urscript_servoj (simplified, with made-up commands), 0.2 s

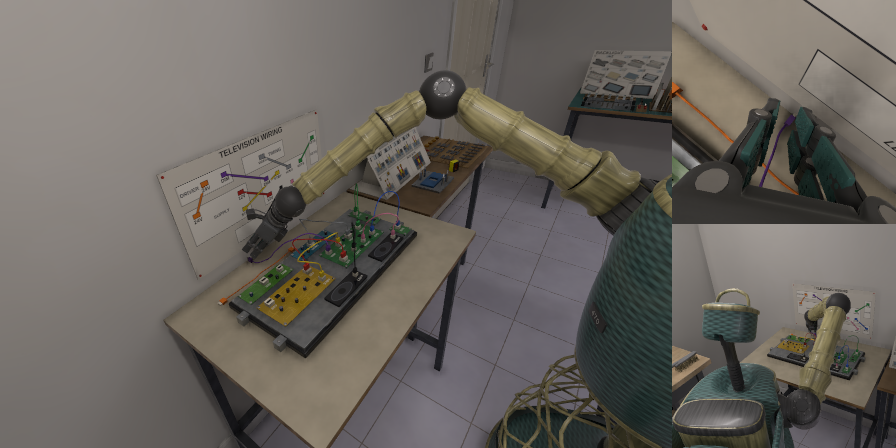R joints 121 19 28 76 96 25 61, 1052 -232 75, 65 -1 -76, -3 -100 -1, 22. Torso joints 518. Base. Camera 584 549 718, 20 -81 -55, -98 -20 -7
servoj([2.1081, 0.3397, 0.4825, 1.3337, 1.6838, 0.4349, 1.0588])
rq_move(205)
set_torso([0.518])
set_base([0.000, 0.000, 0.0000])

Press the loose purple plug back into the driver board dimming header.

servoj([2.1239, 0.2329, 0.3678, 1.3346, 1.5485, 0.4423, 1.4155])
